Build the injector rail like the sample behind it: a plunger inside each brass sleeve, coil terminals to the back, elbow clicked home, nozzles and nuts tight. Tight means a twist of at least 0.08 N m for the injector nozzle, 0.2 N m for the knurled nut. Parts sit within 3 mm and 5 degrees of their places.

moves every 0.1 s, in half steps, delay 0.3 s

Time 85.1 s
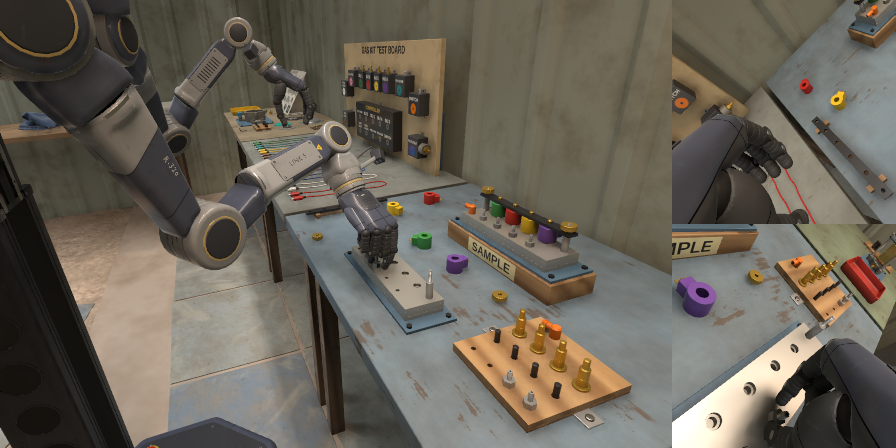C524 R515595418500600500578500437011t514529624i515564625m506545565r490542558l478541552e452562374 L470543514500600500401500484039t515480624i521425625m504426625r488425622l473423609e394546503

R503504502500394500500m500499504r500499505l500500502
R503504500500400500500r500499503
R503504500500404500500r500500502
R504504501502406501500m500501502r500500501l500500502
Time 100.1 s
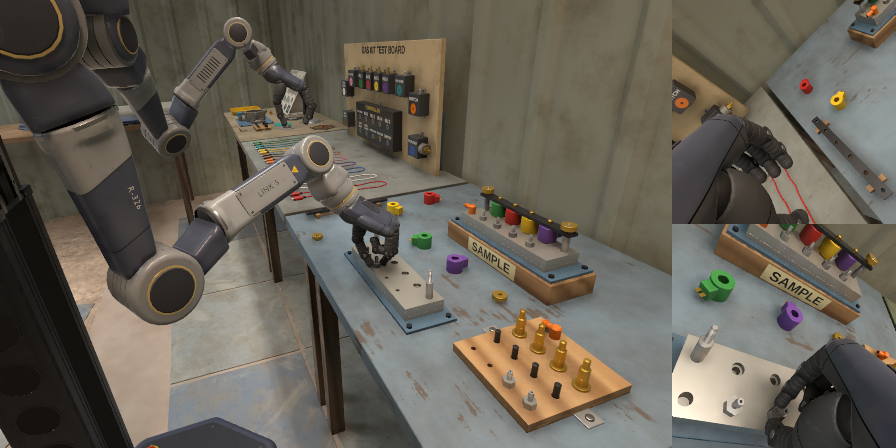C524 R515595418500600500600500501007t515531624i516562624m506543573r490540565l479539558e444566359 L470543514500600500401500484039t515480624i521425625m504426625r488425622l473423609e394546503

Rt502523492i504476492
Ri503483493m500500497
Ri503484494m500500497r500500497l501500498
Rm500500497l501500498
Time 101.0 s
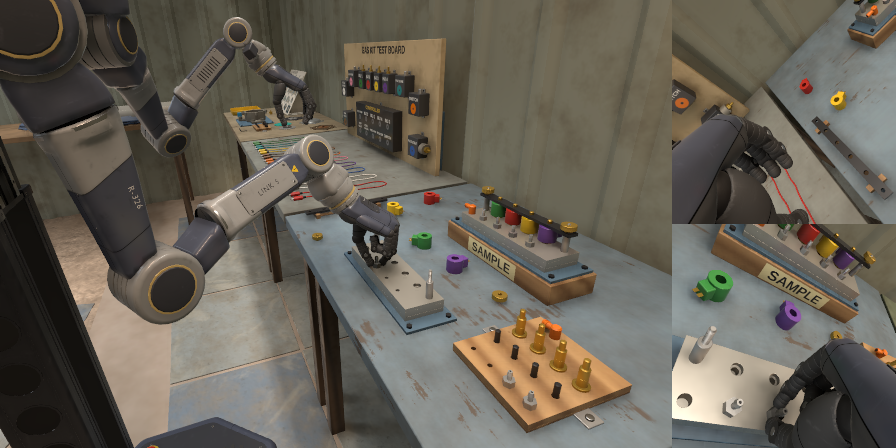C524 R515595418500600500600500492001t515534623i517557624m507543567r490540560l479539555e446566361 L470543513500600500401500484039t515480624i521425625m504426625r488425622l473423609e394546503

R501506496500568500500t507518493m500501498l500501498
R501504496500554500500
R501504496499528502500t511518494m500501499r499501499l500501499
hold
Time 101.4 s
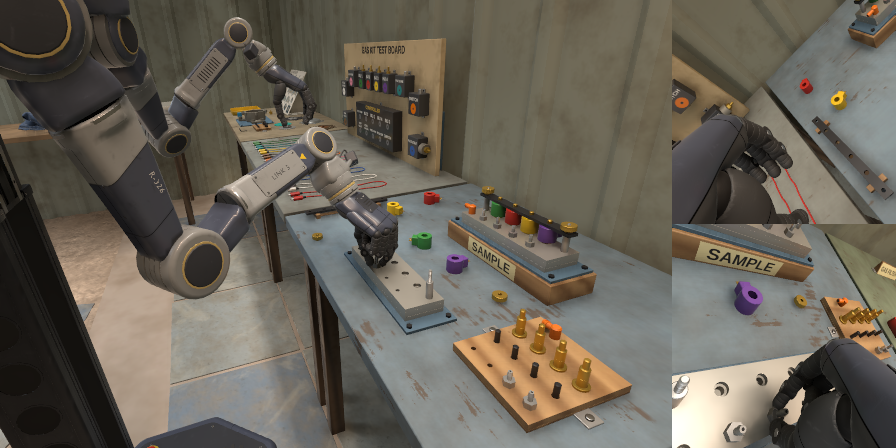C524 R515595418500600500584500445000t510535623i518557624m507543564r490541557l479540553e452562372 L470543514500600500401500484039t515480624i521425625m504426625r488425622l473423609e394546503

Rt512515495i500489495m500501499r499502499
R500510497t506511497i500492497m500500501r500501500
R501514498500498503500t504508498i500495498r500501501l500500501
R503512500500496503500t503501500i499502501m500499505r500499502l500500503
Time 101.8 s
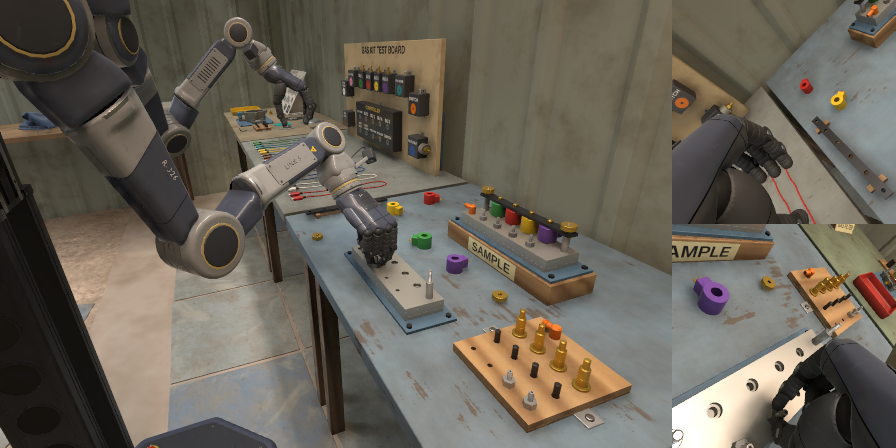C524 R515594418501600500572499431000t512537622i518554623m507545563r490541556l478541551e454561374 L470543514500600500401500484039t515480624i521425625m504426625r488425622l473423609e394546503

R503512500500494503500t503494501i498509502m500499509r500499505l501498507
R503514500499490502500t503491502i498512503r500498508l500499505
R503514500499490502500t503490502i497514503
R503512500500490503500i497515503m500500502r500499505l500500502
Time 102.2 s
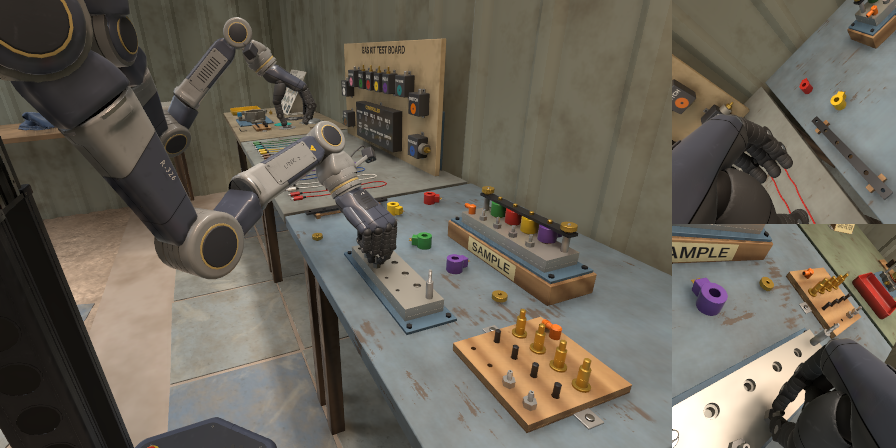C524 R515594418501600500573500432000t512537623i517554623m507544566r490542558l478541553e454561374 L470543513500600500401500484039t515480624i521425625m504426625r488425622l473423609e394546503

R504510501502490501500t500498501i498511502m499500502r500500502
Ri500503500
Rt500501500
Ri500499500l501499501
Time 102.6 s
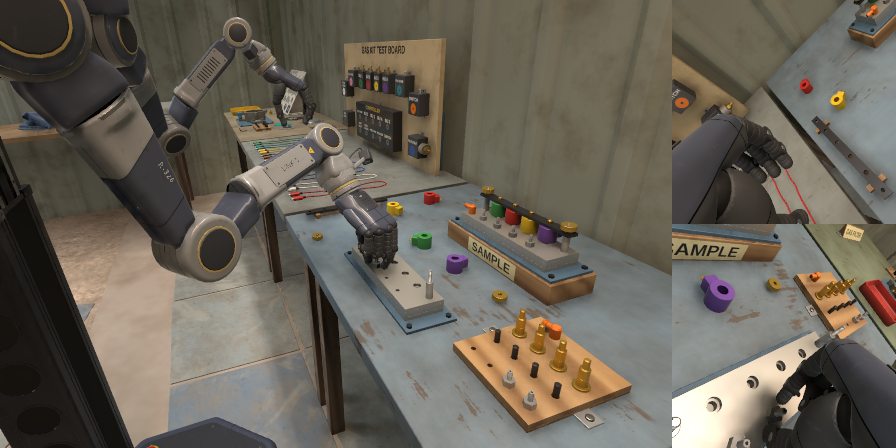C524 R515595418500600500577500437014t515527625i515567625m507543573r490540566l478540558e453562373 L470543514500600500401500484039t515480624i521425625m504426625r488425622l473423609e394546503

Rt500501499i500498500
R504506501499482502500t500504499
R504506501500448500500t500510498i501492498m500500498r500500498l500500499
R503506500500424500500t501515496i502486496m500500497r500500497l501500497
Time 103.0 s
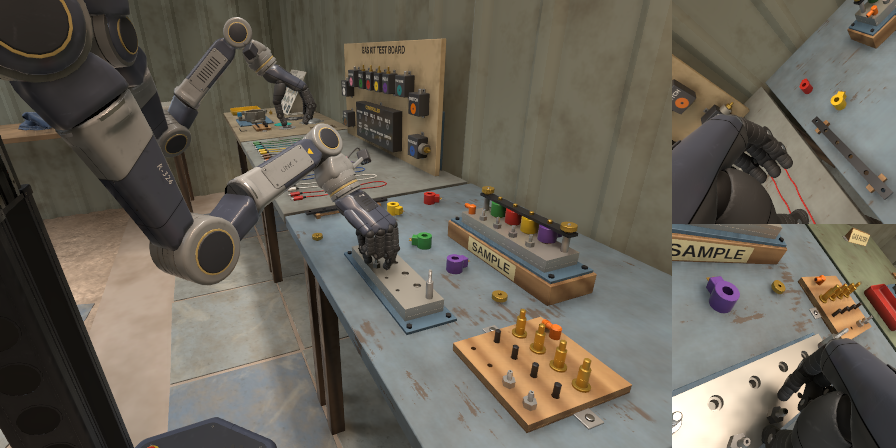C524 R515595418500600500578500438013t515528625i515568626m506544574r490540566l479539559e453562372 L470543514500600500401500484039t515480624i521425625m504426625r488425622l473423609e394546503

R501506498500416500500t501516495i502485495m500500497
R504504498500434500500t499495501i499504502m500500502r500500501l500500501
R506502499501468498500t498493501i499507502m500500502
Rt497492501i499507502
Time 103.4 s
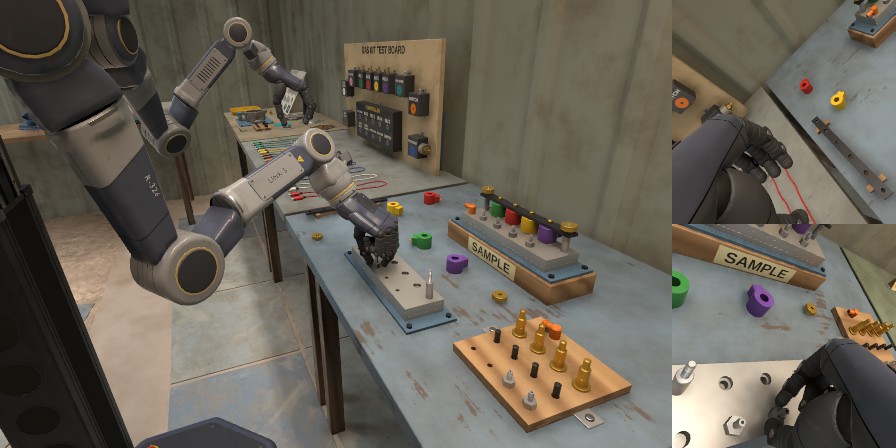C524 R514595418499600500598501482002t517534623i516559623m506543572r490540564l479539557e447565363 L470543514500600500401500484039t515480624i521425625m504426625r488425622l473423609e394546503

R504504501500498500500t499496501m500500501
Rt500500501
Rt500501500i499501500
Rt500507500i500495500
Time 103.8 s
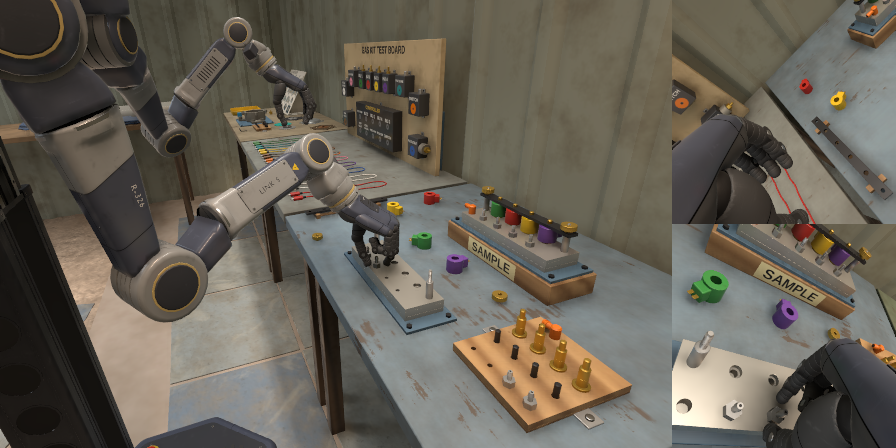C524 R515595418500600500600500496012t515527624i515565625m506543574r490540566l478539559e445566360 L470543514500600500401500484039t515480624i521425625m504426625r488425622l473423609e394546503

Rt500507500
Rt500506500i501494500
Rt500501500i501494500
Rt500500499i501494500
Ri500494500
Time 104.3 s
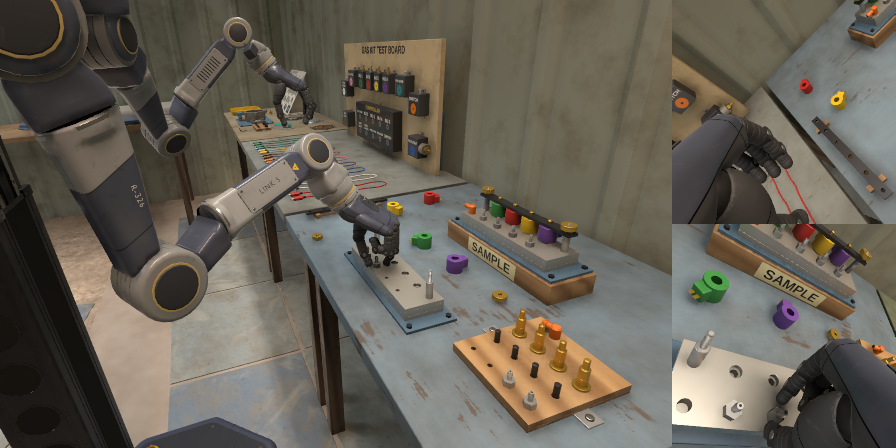C524 R515595418500600500600500496006t515532625i515562626m506543574r490540566l478539559e445566360 L470543513500600500401500484039t515480624i521425625m504426625r488425622l473423609e394546503

Rt501508498i501495498
Rt502517495i502487495m500500497r500501498l501500498
Rt503525491i504480490r500500497
Rt503525490i504478490m500500497l501501497
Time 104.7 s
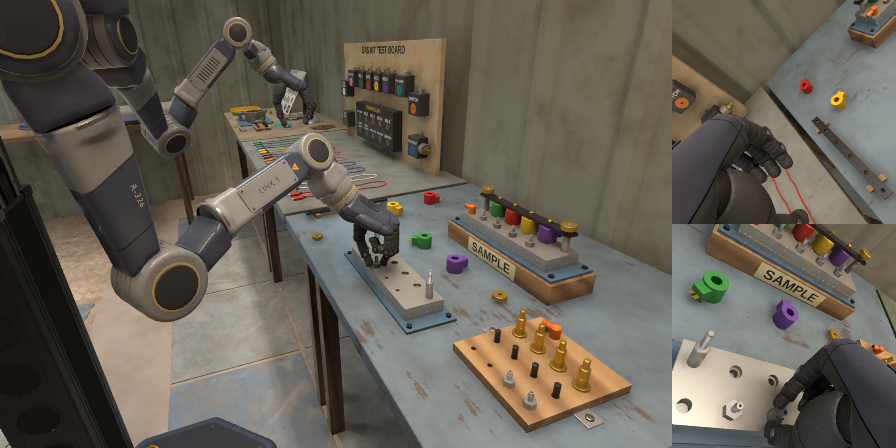C524 R515595418500600500600500496004t515531625i516558626m506543574r490540566l478539559e445566360 L470543514500600500401500484039t515480624i521425625m504426625r488425622l473423609e394546503

R503506500500514500500m500500497r500500497
R504506501500540500500t502524491m500500497r500500497l501500498
R504506498500558500500m500500497l500500498
R502506497499564502500t504523491m500500497r500500497l500500498
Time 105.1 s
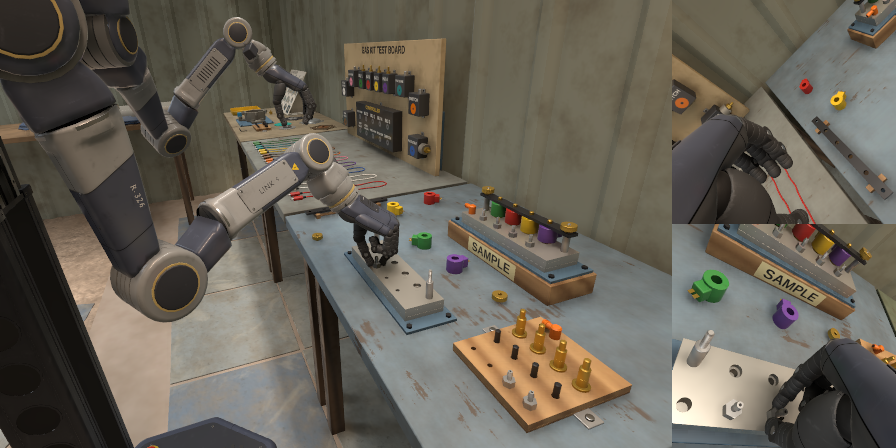C524 R515595418500600500600500495001t515534624i517557625m506543571r490540563l479540557e445566361 L470543513500600500401500484039t515480624i521425625m504426625r488425622l473423609e394546503

R501506496499564502500
R499506494499564502500t508523491m500500497r500501497l500501498
R499506494499550502500
R499506494499526502500t512523492m500500497r500501498l500501498
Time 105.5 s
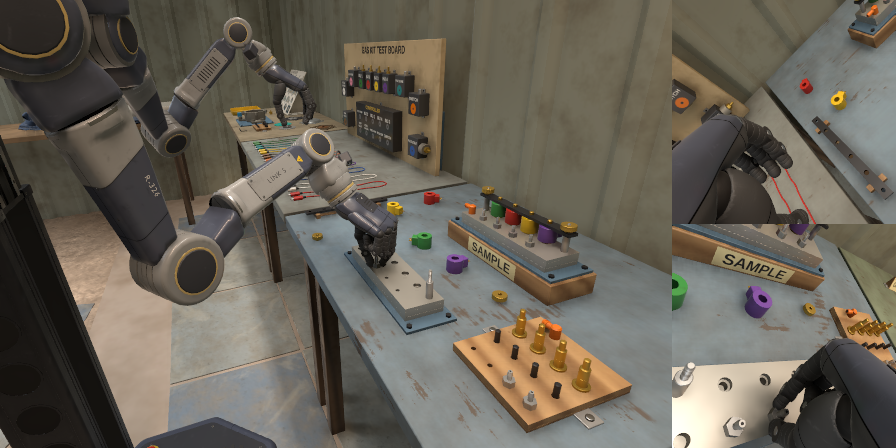C524 R515595419500600500589500455000t510535624i517557625m506544568r490540560l479540554e451563369 L470543514500600500401500484039t515480624i521425625m504426625r488425622l473423609e394546503

hold
Rt515523492m500501498r500501499
hold
Rt508512497i501489496
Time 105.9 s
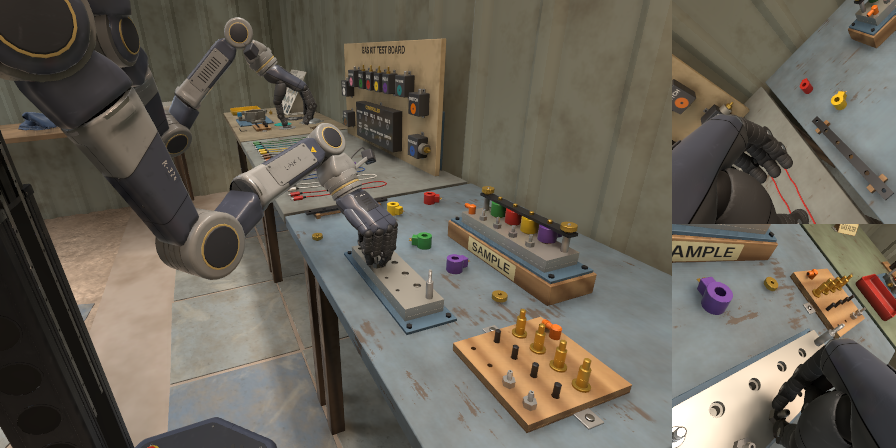C524 R515595418501600500572500431000t508535623i517556625m506544565r490541557l478541552e454561374 L470543514500600500401500484039t515480624i521425625m504426625r488425622l473423609e393546503

R499506494499496502500t499500500i500499500m500499501r500499500
R500506497499494502500t499499500i500501500
R500506497499492502500t499498500i499503500
R501506498500492503500t500497499i499504499
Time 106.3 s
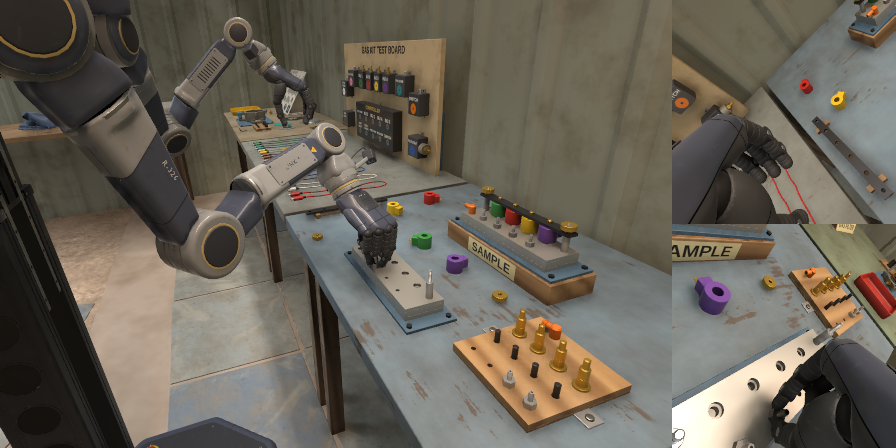C524 R515595418501600500573500431001t509535624i518556625m506545563r490542557l478541552e454561374 L470543514500600500401500484039t515480624i521425625m504426625r488425622l473423609e394546503

R503506500500490503500t502494500i499507500m500500502r500500502l500499502
R504506501500492500500t504495500i498507499m500500505r500499504l501498503
Rt506497501i498507500m500500504l500499505
R504504501500498500500i498506500m500500507r500500506
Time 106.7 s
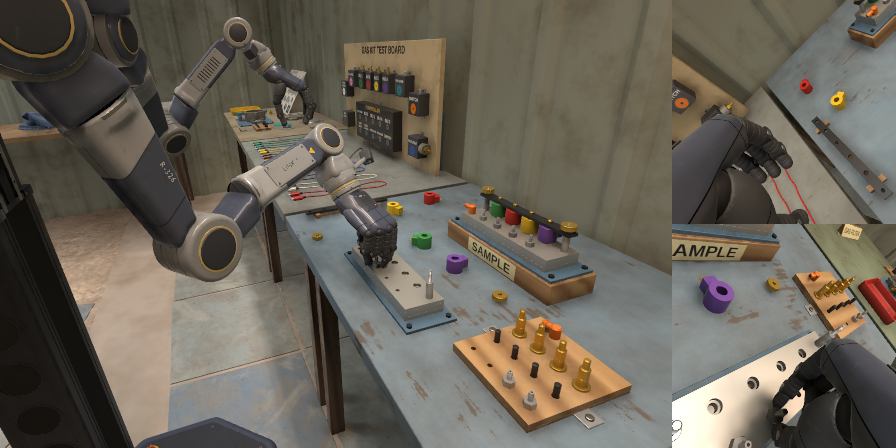C524 R514595418500600500576500435005t508532623i517560625m506543564r490541557l478541552e453561373 L470543513500600500401500484039t515480624i521425625m504426625r488425622l473423609e394546503

Rt505500501i499502501l500500502
Rt503503500i500498500m500500505r499500504l501499503
R503498500t502509498i501491498m500501500r499500500l501500501
R503484500t502515496i502485496m500500497r500500497l500501498
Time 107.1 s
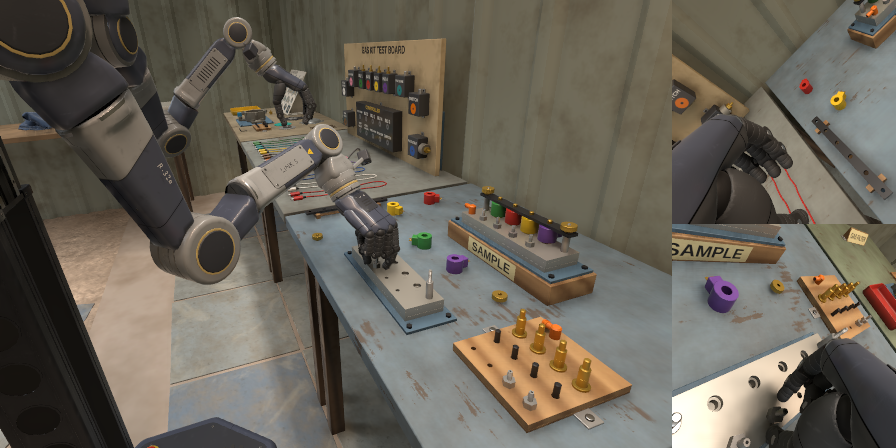C524 R515595418500600500578500438013t513528624i515568625m506543571r491540563l478540556e453562372 L470543513500600500401500484039t515480624i521425625m504426625r488425622l473423609e394546503

R510462490500492500500t500497500i500500501m500500501r500500501l500500501
R520438470500480500500i499505502m500500502l500500502
R535434439500464500500t499490502r500500502l500500502
R551450408500444500500r500500501l500500501
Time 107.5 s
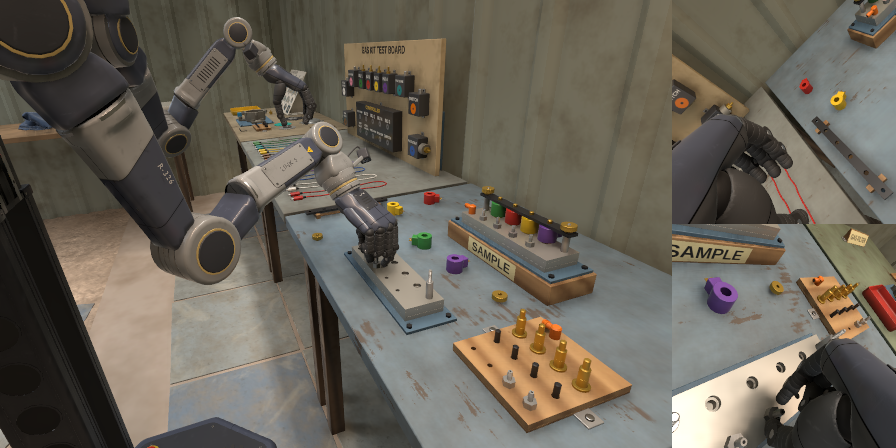C524 R515592418500600500579500438000t516537623i516558623m506543571r490540563l479540557e453562372 L470543514500600500401500484039t515480624i521425625m504426625r488425622l473423609e394546503

R559474390499430502500t500499500m500500501
R564492383499426502500
R564500383500426500500
R563504385498426499500
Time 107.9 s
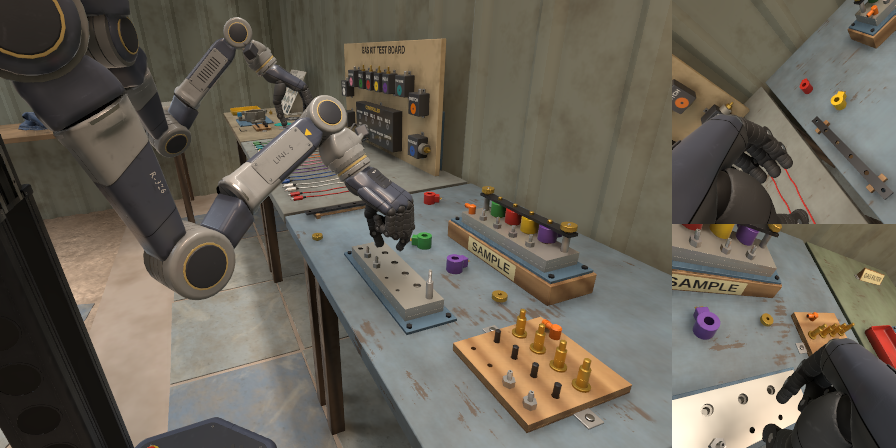C524 R523579403500600500594501467012t515527624i515565625m506544574r490540566l478539559e450565362 L470543514500600500401500484039t515480624i521425625m504426625r488425622l473423609e394546503

R562508386498426499500
R563518385501426498500
R563532385501428498500
R558550394500434497500
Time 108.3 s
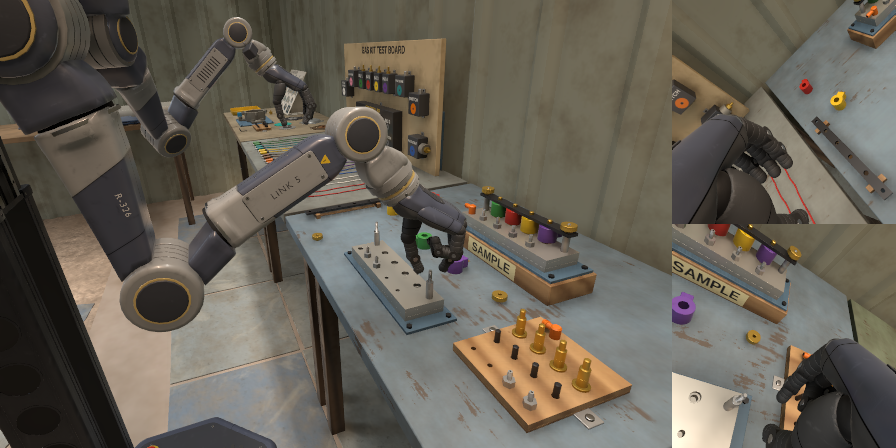C524 R536578377499600500598501522012t515528624i515566625m506543574r490540566l478539559e451565356 L470543513500600500401500484039t515480624i521425625m504426625r488425622l473423609e394546503

R548562411500442497500
R532554444501462498500
R517538470500480500500
R508520489
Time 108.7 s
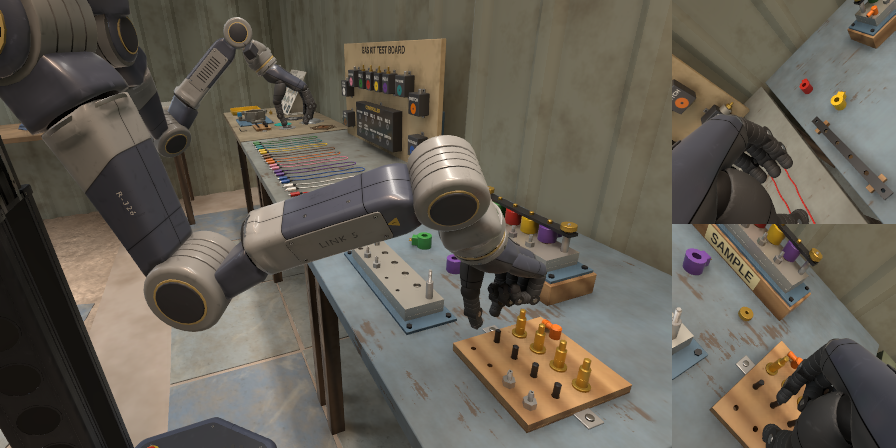C524 R548586354499600500575500567012t515528624i515566625m506543574r490540566l478539559e466560349 L470543513500600500401500484039t515480624i521425625m504426625r488425622l473423609e393546503

hold
hold
hold
hold
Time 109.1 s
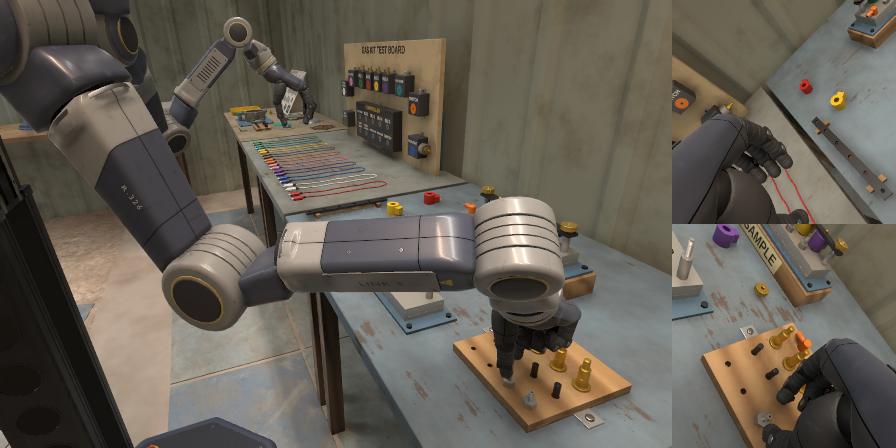C524 R551592348500600500565500576012t515528624i515566625m506543574r490540566l478539559e469558347 L470543513500600500401500484039t515480624i521425625m504426625r488425622l473423609e393546503

hold
R506506499
hold
hold
R504506498
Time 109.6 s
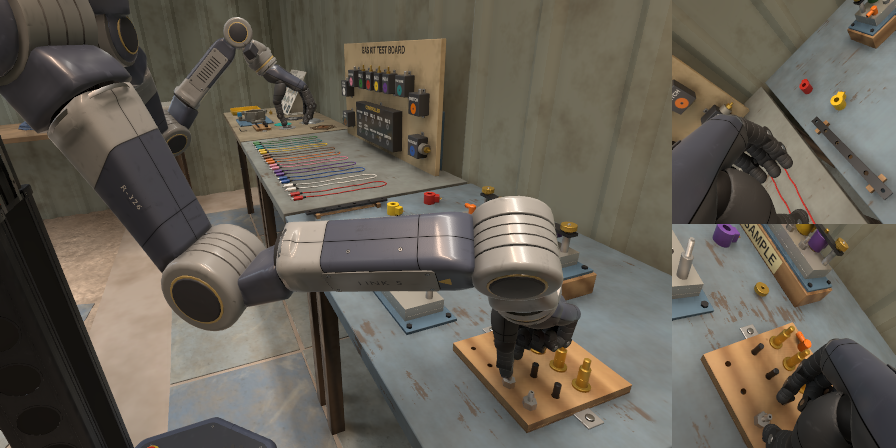C524 R551592348500600500565500576012t515528624i515566625m506543574r490540566l478539559e469558347 L470543513500600500401500484039t515480624i521425625m504426625r488425622l473423609e393546503

R505514496
R505524496
R505528496
R504528498
R504524501
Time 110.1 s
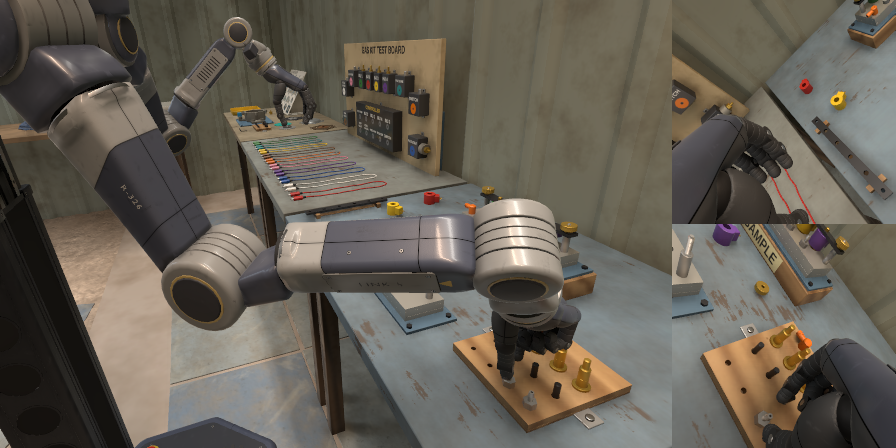C524 R551594348500600500565500576012t515528624i515566625m506543574r490540566l478539559e469558347 L470543513500600500401500484039t515480624i521425625m504426625r488425622l473423609e393546503

R504518501
R503512500
hold
hold
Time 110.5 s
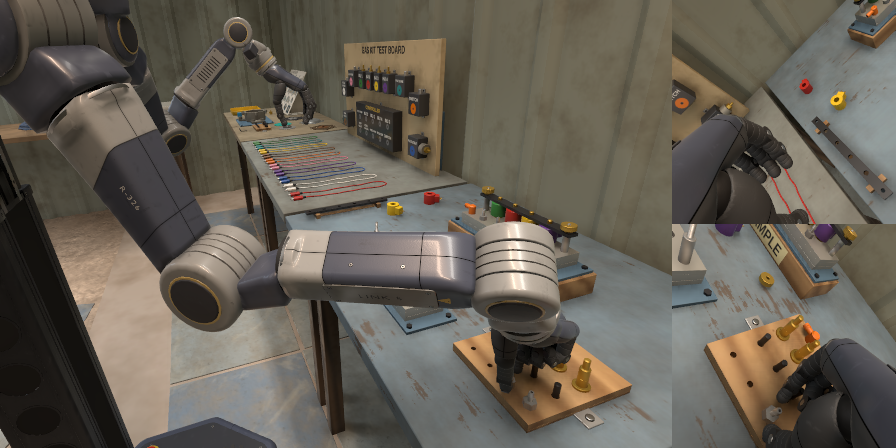C524 R551598348500600500565500576012t515528624i515566625m506543574r490540566l478539559e468558347 L470543513500600500401500484039t515480624i521425625m504426625r488425622l473423609e393546503

Rt500503500i500496500
Rt500504500i500495500
Ri501494500
Rt500503500i501494500
Rt500503500i501494500
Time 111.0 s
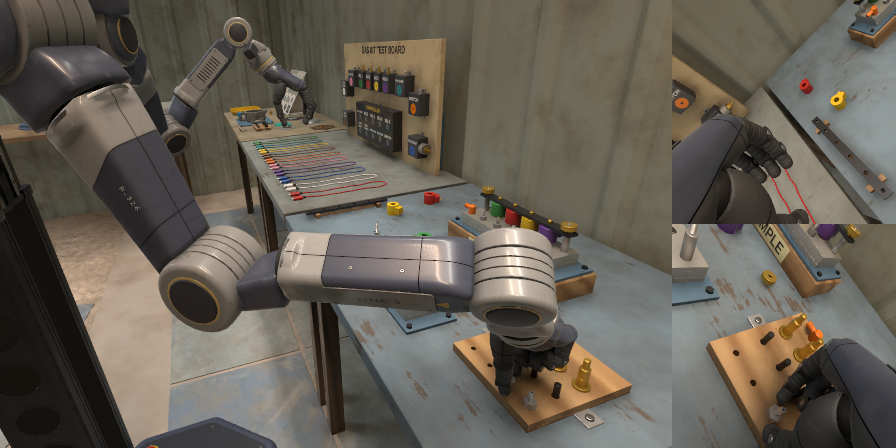C524 R551599348500600500565500576010t515529624i515564626m506543574r490540566l478539559e468558347 L470543513500600500401500484039t515480624i521425625m504426625r488425622l473423609e393546503

Rt500503500i501494500
Rt500502500i500496499
Rt500507498i501491497m500500498r500501498l501500499
Rt501513496i502486494m500500497r500500497l501500497
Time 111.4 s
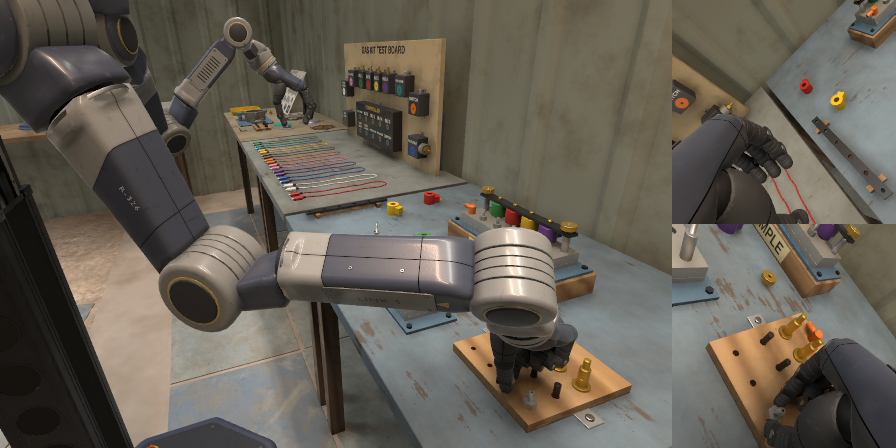C524 R551599348500600500565500576004t515532624i516559626m506543574r490540566l478539559e468558347 L470543513500600500401500484039t515480624i521425625m504426625r488425622l473423609e393546503

Rt502515495i503485494
R504504498t502516495i503483494m500500497r500500497
R504494498i503484494m500500497r500500497l501500498
R506478499t501516495m500500497l501501498
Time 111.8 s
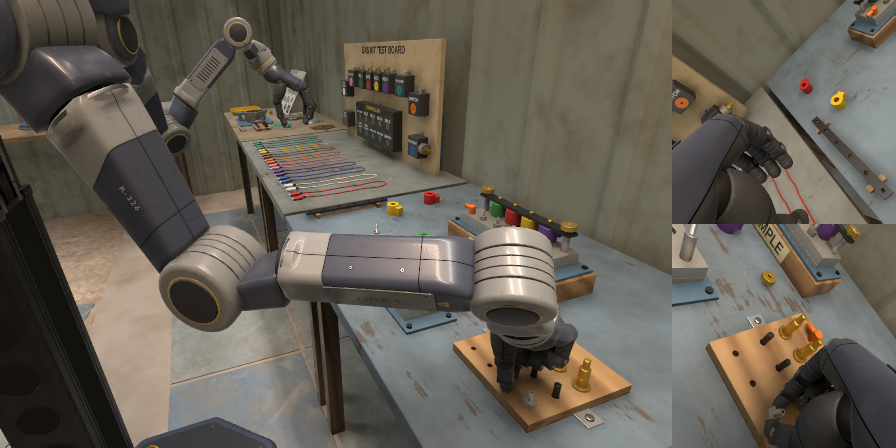C524 R551599348500600500565500576002t515533624i516557626m506544572r490540564l479539557e468558347 L470543513500600500401500484039t515480624i521425625m504426625r488425622l473423609e393546503

R503452502500496500500m500500497r500500497l500501498
R498434509500490500500m500500497l500500498
R487434530500470500500
R474446555500446500500t504516495i501485494m500500497r500501497l500501498
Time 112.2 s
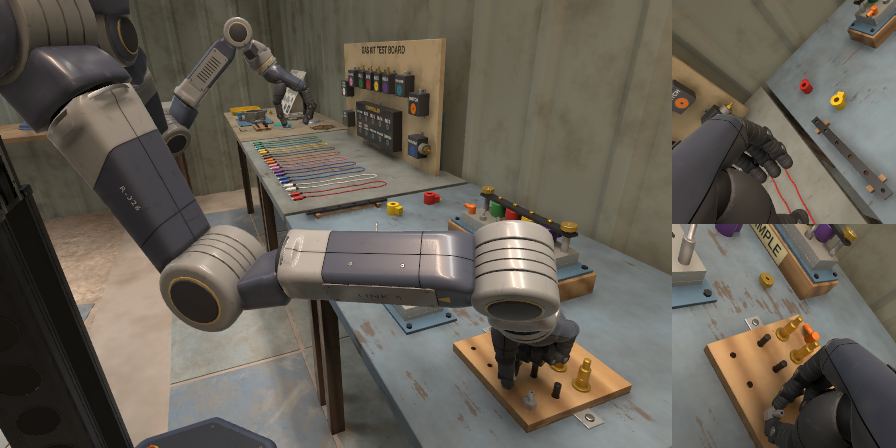C524 R551595347500600500565500576002t515533624i518556626m506544569r490540561l479540555e469558346 L470543513500600500401500484039t515480624i521425625m504426625r488425622l473423609e393546503

R463470577500424500500
R455490591500408500500
R451502596500402503500m500501498r499501499l500501499
R453504597500404503500
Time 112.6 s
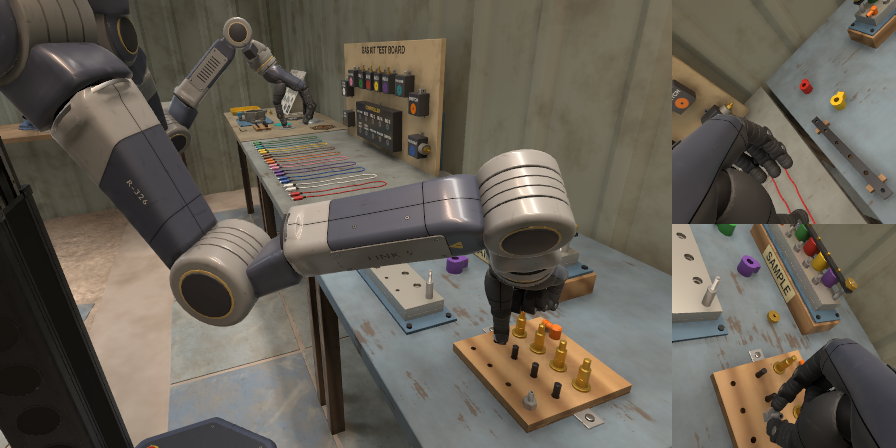C524 R547581356501600500540500592000t514534624i517555625m507544566r490540558l479540552e473555347 L470543513500600500401500484039t515480624i521425625m504426625r488425622l473423609e393546503

R455504591502410501500
R459504586502416501500r500502499e516488509
R459504586502414501500e524478491
R455506591502408501500e536468489
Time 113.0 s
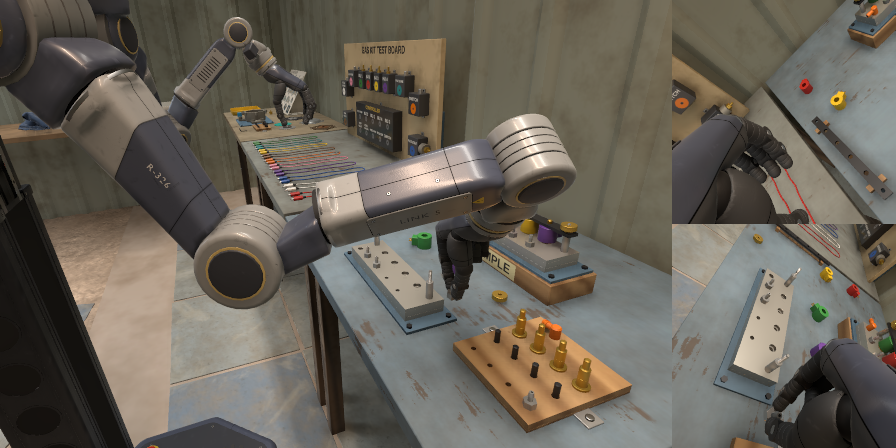C524 R535580377501600499470501595001t515534624i516556625m507545563r490541557l478542551e479551350 L470543513500600500401500484039t515480624i521425625m504426625r488425622l473423609e393546503

R455520591500410503500e534468511
R459536586500416503500e526472532
R471540566502438501500e513484530
R487536538502464501500e501498516
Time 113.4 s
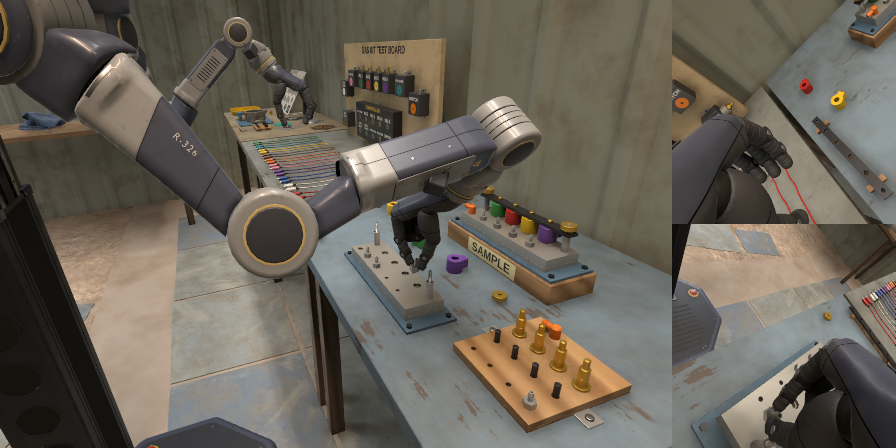C524 R525580396501600500417501556001t515534624i516556625m507545563r490543556l478542551e488543352 L470543513500600500401500484039t515480624i521425625m504426625r488425622l473423609e393546503

R498524516502484501500e493508500
R504512505
hold
R507506500500500500500
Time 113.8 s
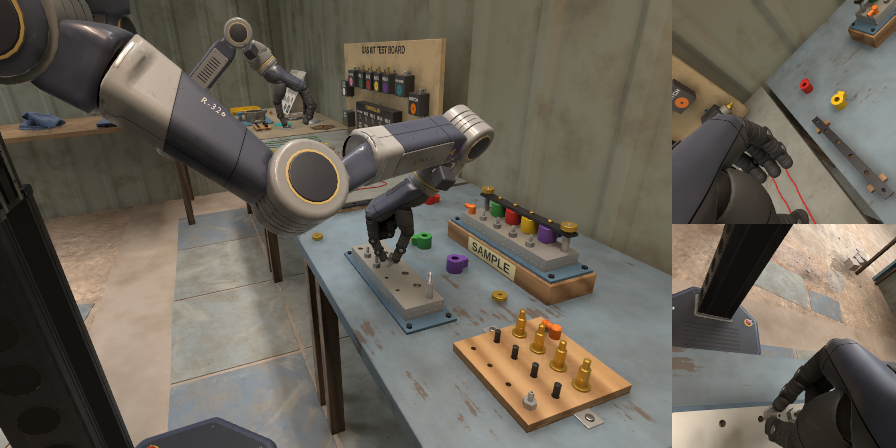C524 R518587408500600500402500519001t515534624i516556625m507545563r490543556l478542551e492538359 L470543514500600500401500484039t515480624i521425625m504426625r488425622l473423609e393546503

hold
R503508502497500490500
R498514503493500475500
R498518503495500474500
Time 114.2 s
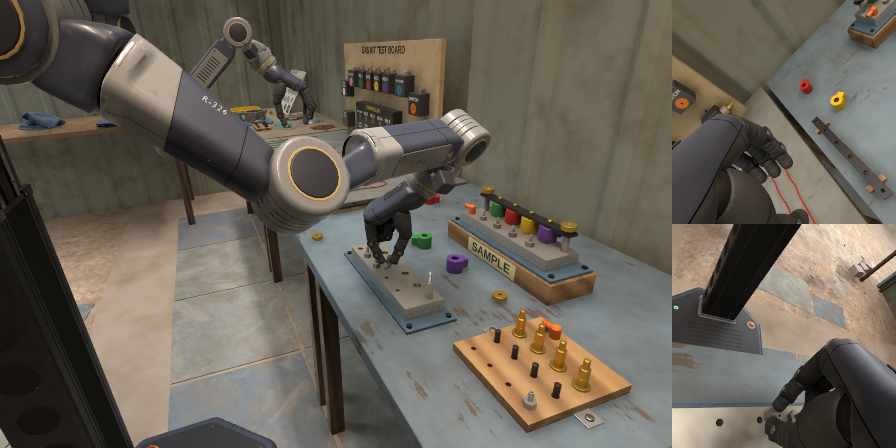C524 R518588408500600500402500518001t515534624i516556625m507545563r490543556l478542551e492538360 L470543513500600500401500484039t515480624i521425625m504426625r488425622l473423609e393546503

R502518501
R504516501
R506516502
R506516502
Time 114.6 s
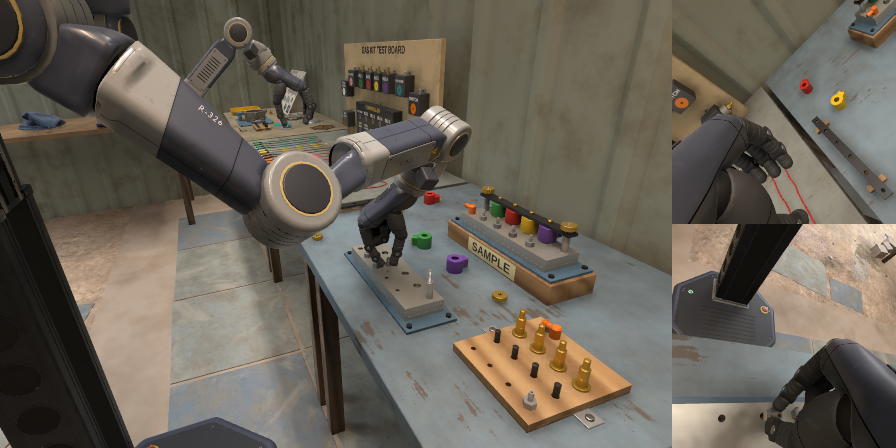C524 R517590408515599497403515518001t515534624i516556625m507545563r490543556l478542551e488542356 L470543513500600500401500484039t515480624i521425625m504426625r488425622l473423609e393546503

R506516499
R503514500
hold
hold
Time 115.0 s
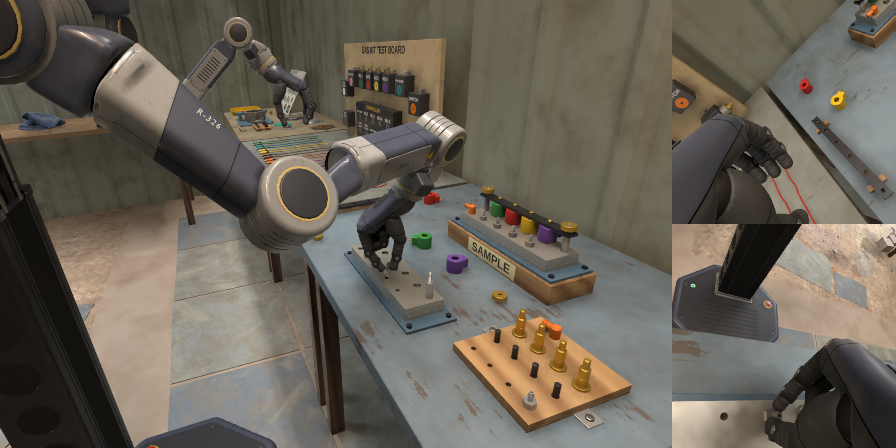C524 R518592408515599497403515518001t515534624i516556625m507545563r490543556l478542551e488543357 L470543514500600500401500484039t515480624i521425625m504426625r488425622l473423609e393546503

hold
R507504500499504502500
R510504500502524507500
R511504498507544515500
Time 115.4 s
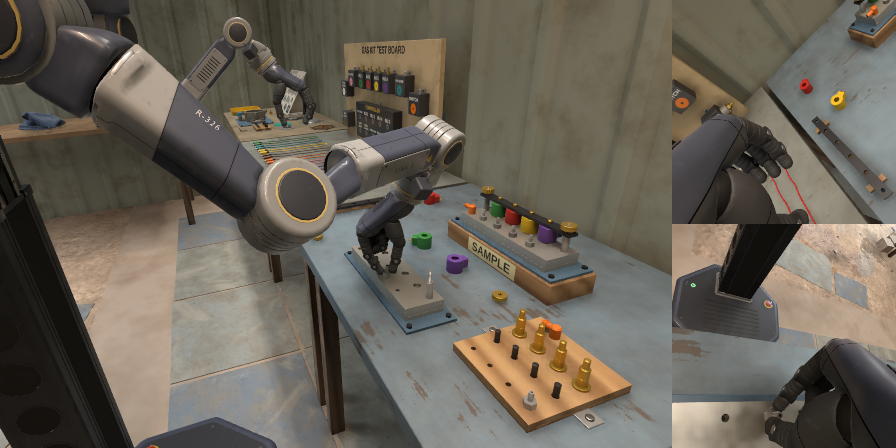C524 R517593408515599497403515518000t516535624i516556626m507545563r490543556l478542551e488543357 L470543514500600500401500484039t515480624i521425625m504426625r488425622l473423609e393546503

R511504498509554519500
R511504498510558517500
R508506499507578510500
R507506500503600502500
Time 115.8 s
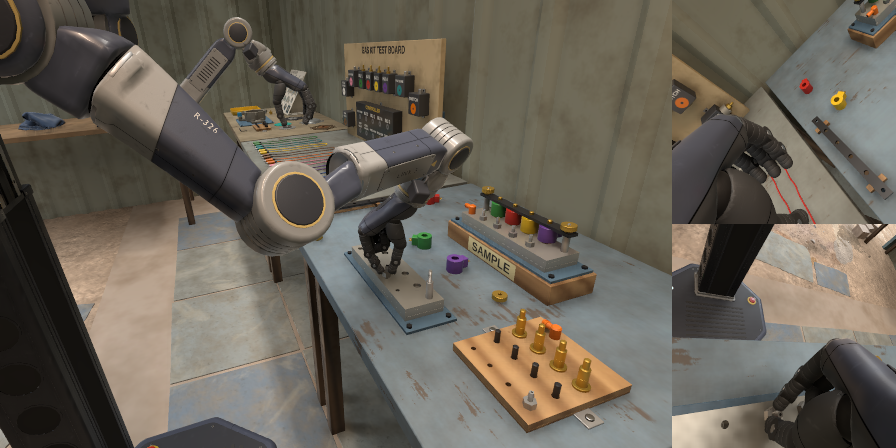C524 R518593408507600497408507539000t516536624i516556626m507545563r490543556l478542551e486545355 L470543514500600500401500484039t515480624i521425625m504426625r488425622l473423609e393546503

R506504499500610500500
R506504499500610500500
R506504499502610501500
R506504499500612500500
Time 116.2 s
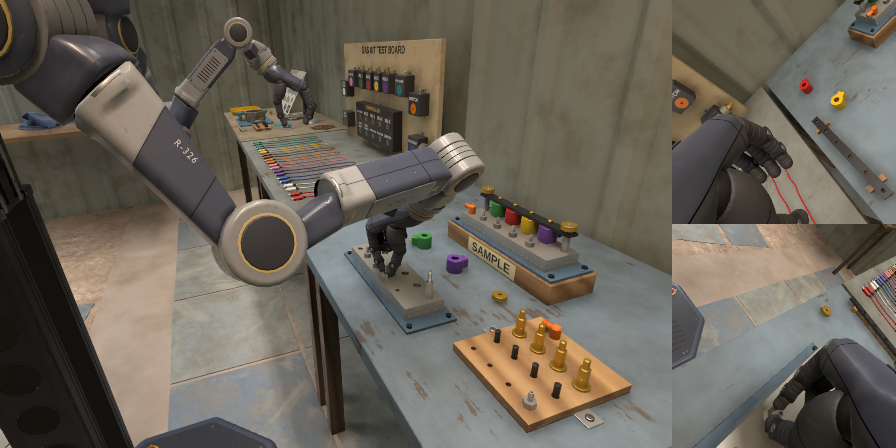C524 R518593408500600500450501587000t516536624i516557626m507545563r490543556l478542551e472556348 L470543513500600500401500484039t515480624i521425625m504426625r488425622l473423609e393546503

R506504499500612500500
R506504499500610500500
R504504501500604500500t500514495
R503506500500598500500t500515494
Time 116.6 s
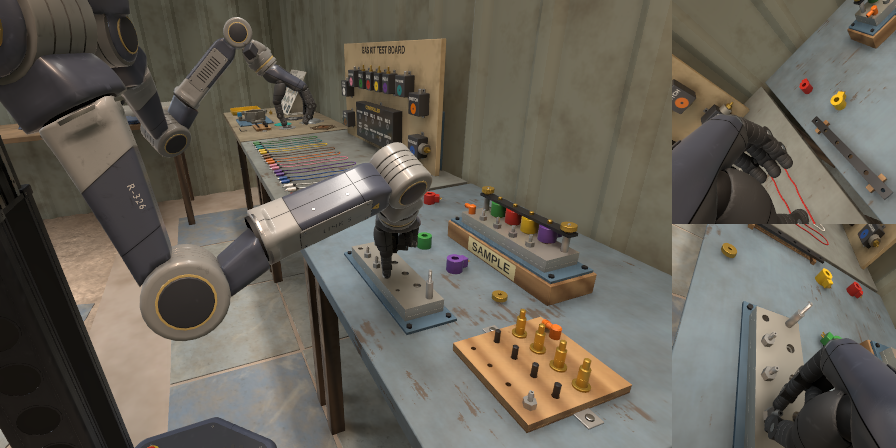C524 R518593408500600499531501595000t517536624i516556626m507545563r490543556l478542551e450565349 L470543514500600500401500484039t515480624i521425625m504426625r488425622l473423609e393546503

R503506500500596500500
R503506500500596500500e485502514
R503508500499600502500
R503508500499606502500t503515495i502489496
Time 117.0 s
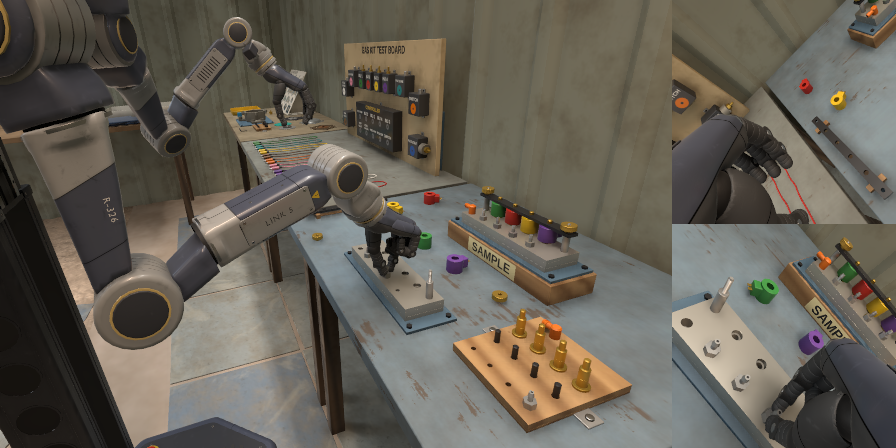C524 R519593408500600500589500546000t515536624i517553625m507545563r490543556l478542551e441567350 L470543513500600500401500484039t515480624i521425625m504426625r488425622l473423609e394546503

R503508500499610502500e550488547
R504508501499612502500
R503506502499600502500
R503506502498572503500
